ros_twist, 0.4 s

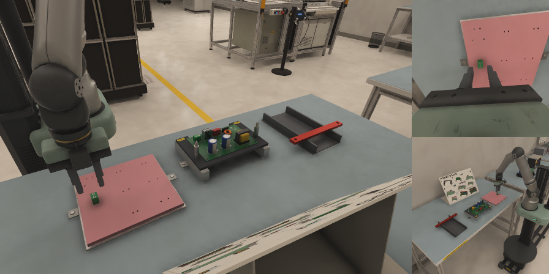R 13 -400 71, 0 0 -100, 100 0 0, 32. Base. Camera 31 -851 460, 43 70 -56, 86 -51 2

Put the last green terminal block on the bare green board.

twist: {linear: {x: 0.000, y: -0.002, z: -0.015}, angular: {x: 0.00, y: 0.00, z: 0.00}}
gripper: {position: 0.032}
cmd_vel: {linear: {x: 0.000, y: 0.000}, angular: {z: 0.000}}
